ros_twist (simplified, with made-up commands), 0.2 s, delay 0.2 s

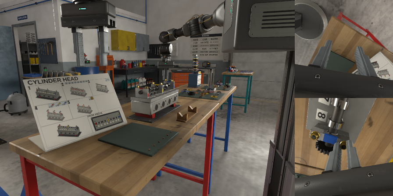R 459 -683 192, 0 0 -100, 96 30 0, 12. L 447 280 335, 0 1 -100, 100 5 0, 48. Base. Camera 196 679 343, 28 -94 -21, -96 -28 0

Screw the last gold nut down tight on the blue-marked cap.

right_twist: {linear: {x: 0.000, y: 0.000, z: 0.000}, angular: {x: 0.00, y: 0.00, z: 0.00}}
right_gripper: {position: 0.022}
left_twist: {linear: {x: 0.000, y: 0.000, z: 0.000}, angular: {x: 0.00, y: 0.00, z: 0.00}}
left_gripper: {position: 0.048}
cmd_vel: {linear: {x: 0.000, y: 0.000}, angular: {z: 0.00}}
